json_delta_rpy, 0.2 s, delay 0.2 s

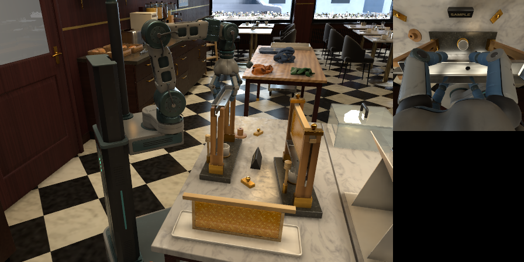R 313 -188 309, 0 0 -100, -100 -9 0, 70, tips 0 -45 157, 44 0 157, 0 44 157, -43 0 157. Base. Camera -338 -1296 712, 38 83 -41, 91 -42 -1

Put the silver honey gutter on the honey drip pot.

{"arm": {"position": {"x": 0.3, "y": -0.2, "z": -4.8}, "grip": 0.34}}
